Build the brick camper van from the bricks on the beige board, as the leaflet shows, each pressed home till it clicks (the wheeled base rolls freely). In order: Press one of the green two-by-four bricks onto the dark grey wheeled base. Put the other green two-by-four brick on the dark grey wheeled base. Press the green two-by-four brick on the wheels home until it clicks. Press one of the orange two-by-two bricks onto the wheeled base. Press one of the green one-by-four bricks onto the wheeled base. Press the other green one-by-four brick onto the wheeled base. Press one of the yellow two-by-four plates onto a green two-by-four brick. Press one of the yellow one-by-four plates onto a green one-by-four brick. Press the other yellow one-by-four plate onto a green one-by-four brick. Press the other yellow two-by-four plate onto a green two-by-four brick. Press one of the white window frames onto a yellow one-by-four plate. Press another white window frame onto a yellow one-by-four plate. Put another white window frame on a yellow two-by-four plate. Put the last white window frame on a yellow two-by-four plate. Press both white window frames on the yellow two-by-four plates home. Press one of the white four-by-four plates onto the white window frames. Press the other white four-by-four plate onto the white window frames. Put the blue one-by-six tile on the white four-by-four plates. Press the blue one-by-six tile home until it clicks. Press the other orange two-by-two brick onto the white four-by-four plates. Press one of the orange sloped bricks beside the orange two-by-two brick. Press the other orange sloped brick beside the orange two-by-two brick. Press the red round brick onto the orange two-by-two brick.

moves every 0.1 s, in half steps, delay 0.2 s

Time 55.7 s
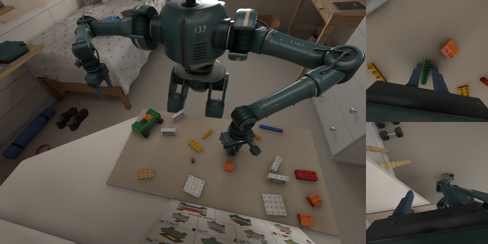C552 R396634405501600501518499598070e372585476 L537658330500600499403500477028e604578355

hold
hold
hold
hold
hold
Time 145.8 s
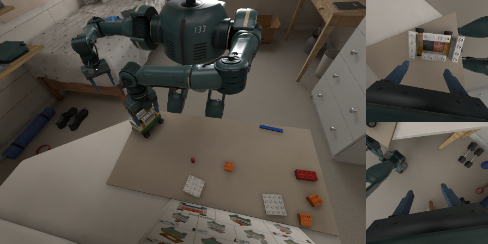C552 R391634416501600500415501447069e378591488 L453633358499600499573501569088e526572343

L546514436499542498500
L548514435499542498500
L548512435500542500500
L546512436500542500500
L544514436499542498500
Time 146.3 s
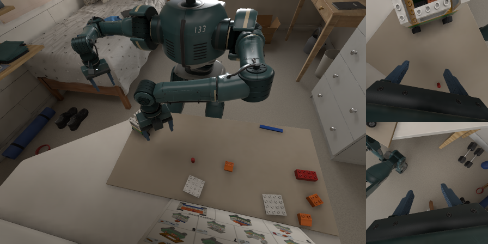C552 R391634416501600500415501447069e378591488 L466637339500600499593500537088e541575338

L545514435499542498500
L548514435500542500500
L548514435500540500500
L547512434500538500500
L548514431500536500500
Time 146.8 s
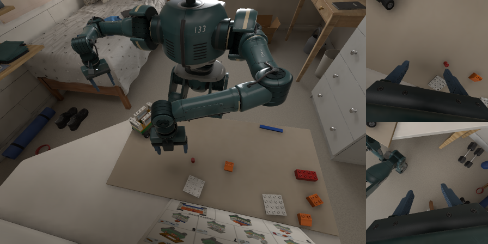C552 R391634415501600500415501447069e378591488 L479640321500600500600500498088e553578337

L548516431498534501500
L545522437497530499500
L538526446499522498500
L528528461500514500500
L518528476500508500500
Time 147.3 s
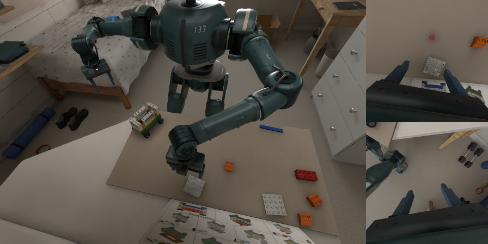C552 R392634415501600500415501447069e378591488 L492645303500600499594500465088e559582337

L509522488
L502514496498502501500
L500506500
L500502500
hold
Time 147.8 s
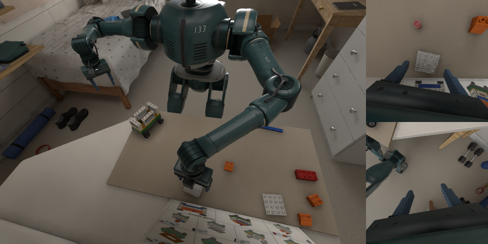C552 R391634415501600500415501447069e378591488 L497651297500600499591500458088e560585337

hold
L500512500
L498526501
L498534501
L500532500500500500488
L500524500
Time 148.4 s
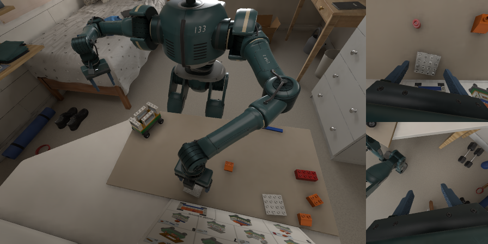C552 R391634416501600500415501447069e378591488 L497654297500600499591500458088e560587337

L500514500
hold
hold
L500500500500500500460
L500500500500500500460
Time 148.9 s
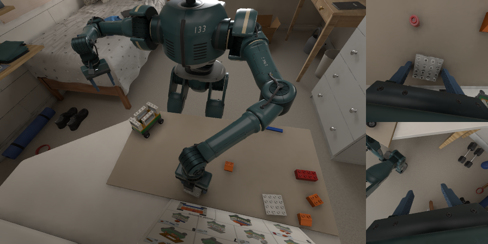C552 R391634415501600500415501447069e378591488 L497660297500600499591500458076e559589337

L500500500500500500460
L500500500500500500490
L500500500500500500490
L500500500500500500490
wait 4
L499488503
L495474507
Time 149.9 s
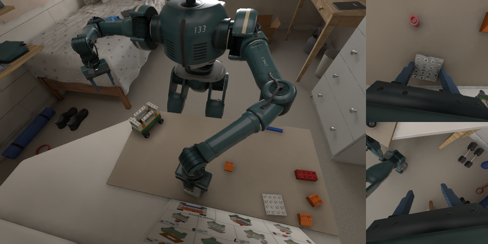C552 R391634415501600500415501447069e378591488 L497660297500600499591500458063e559589337

L488462519
L479458535502502499500e499470498
L466460557502504499500
L455464574500504500500
L450468582500506500500
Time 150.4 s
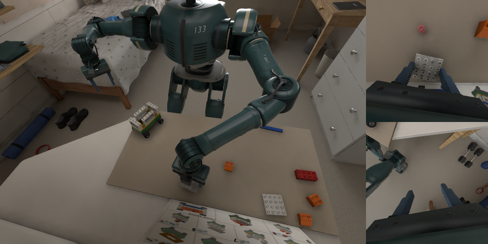C552 R392634415501600500415501447069e378591488 L494652301500600499591500457063e559585337

L451470584500506500500
L451472584500506500500
L451474584502508499500
L448474583502508499500
L448472583501508502500
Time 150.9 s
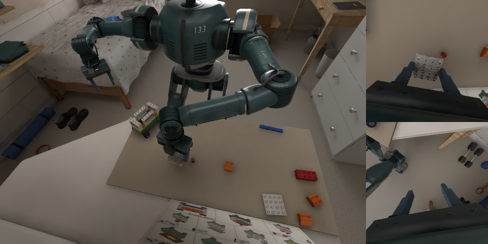C552 R391634415501600500415501447069e378592488 L481644323500600498588499453063e555580337

L450474582501508502500
L451474584500508500500
L451474584500508500500
L450474582500508500500
L450474582502508499500
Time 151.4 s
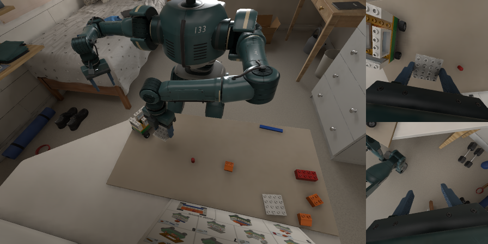C552 R391634415501600500415501447069e378592488 L467636346500600499584499446063e542576338

L450474582502506499500
L453482575501504502500
L460490567501504502500
L471504549
L480516533
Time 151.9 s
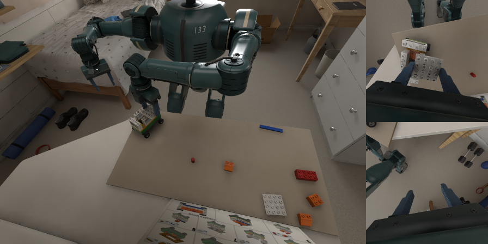C552 R391634416501600500415501447069e378592488 L453630369500600499581499441063e524572344

L489518518
L497514506
hold
hold
hold
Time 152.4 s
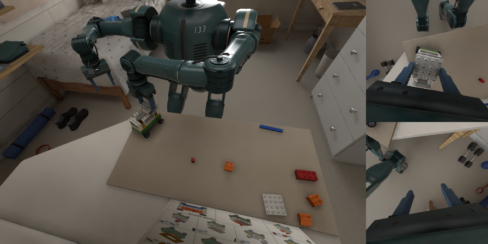C552 R391634415501600500415501447069e378592488 L449633377500600499580500440063e517574347

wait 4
L499506498498502501500
L499510498
L500510500
L501510502
L501512502
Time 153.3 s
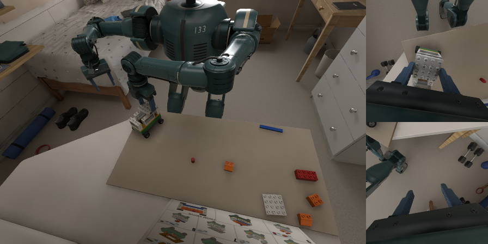C552 R391634415501600500415501447069e378592488 L448634377499600499580500440063e517574347

L500516500
L500522500
L500528500
Le500504500
hold
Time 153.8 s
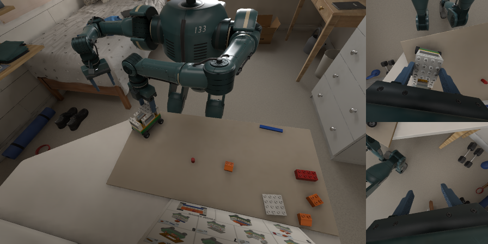C552 R392634416501600500415500447069e378591488 L449635377499600498580500440063e517575347

L501512502
L501502502
L501500502
hold
L500500500
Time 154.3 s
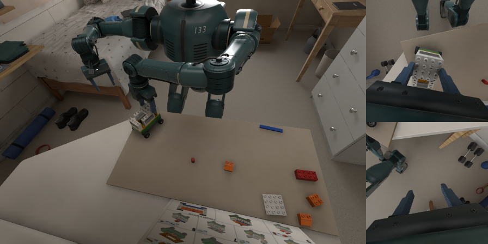C552 R392634416501600500415501447069e378592488 L449636377499600498580500440063e517574347

hold
hold
hold
hold
L500500500501500497500
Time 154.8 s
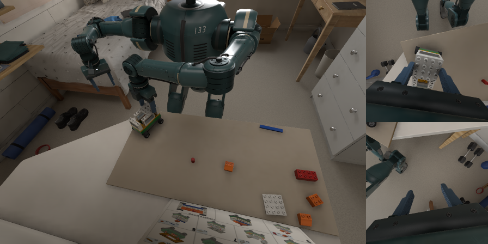C552 R391634415501600500415501447069e378592488 L449636377499600498580500440063e517574347

L500500500502500499510
L500502500500500500509
hold
hold
L500496500
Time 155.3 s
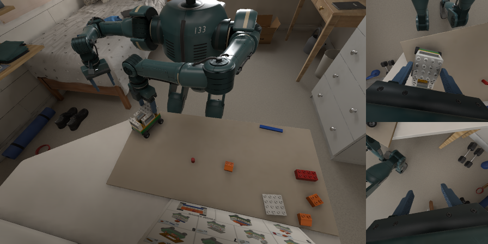C552 R391634415501600500415501447069e378592488 L449636377499600499580500440072e517574347

L502486499
L503474498500498500516
L515466487500492500500
L531466473500484500500
L549482458500470500500
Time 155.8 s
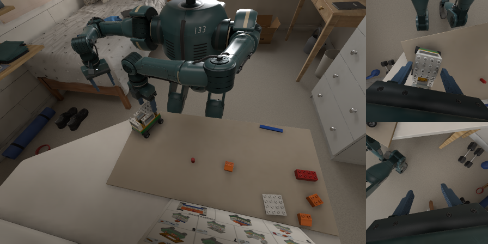C552 R391634415501600500415501447069e378592488 L449633377499600499580500440072e518573347

L564500447501460497500
L568510445501454497500
L564512447500450500500
L562512448500448500500
L562512451502448499500
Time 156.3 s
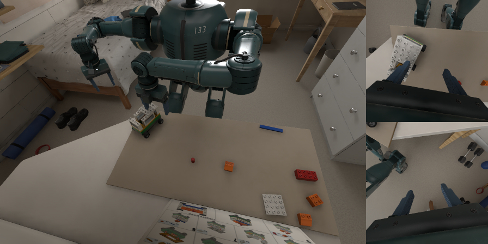C552 R391634415501600500415501447069e378592488 L463630365500600499594499467088e533570341

L560512452502446499500
L557510451499444498500
L555510452499442498500
L555510455500442500500
L555510455500442500500
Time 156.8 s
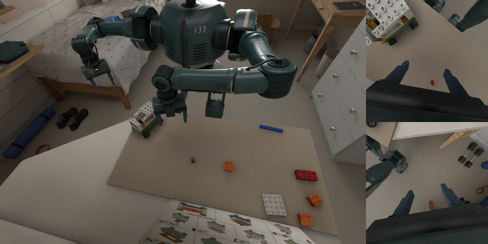C552 R391634415501600500415501447069e378592488 L479633351500600499598500518088e553572338

L555510455500442500500e552498507
L553510456500442500500
L551510457500440500500
L551512457502440499500
L552510454500440500500
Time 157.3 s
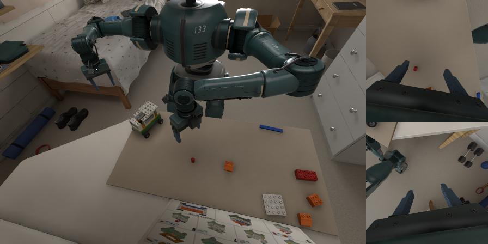C552 R391634415501600500415501447069e378591488 L494635338500600500574500568088e569572339

L553510456499440498500
L551510457499440498500
L551510457500440500500
L551510457500440500500e537498516
L553510456500440500500
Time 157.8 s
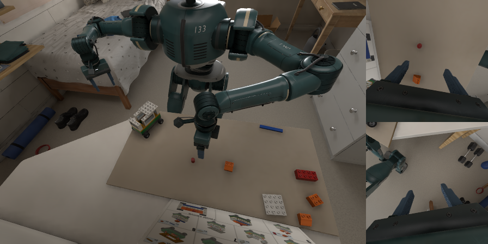C552 R391634416501600500415501447069e378591488 L509638326500600500524500597088e582575342

L552508454500440500500
L553510456499442498500
L553510456499442498500
L554510453498442501500
L555510452498444501500
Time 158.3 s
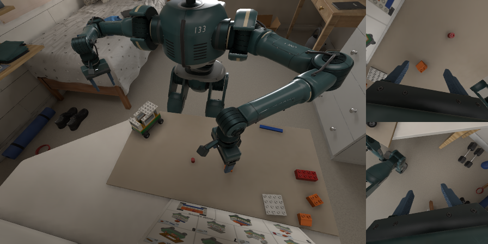C552 R391634415501600500415501447069e378592488 L524641314500600500467500594088e591576346

L556512454499444498500
L558512453499444498500
L559512450500446500500
L560510447500448500500
L561512446500450500500e500500500
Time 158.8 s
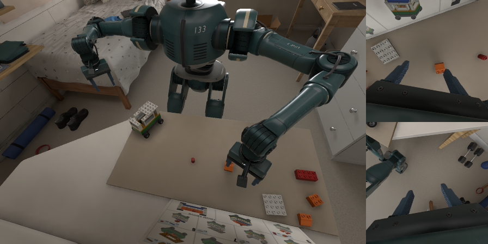C552 R391634415501600500415501447069e378591488 L539644300500600499422500563088e596578349

L562512448499452498500
L559512450499458498500
L555516455499466498500
L544516463497476499500
L529516474498484501500
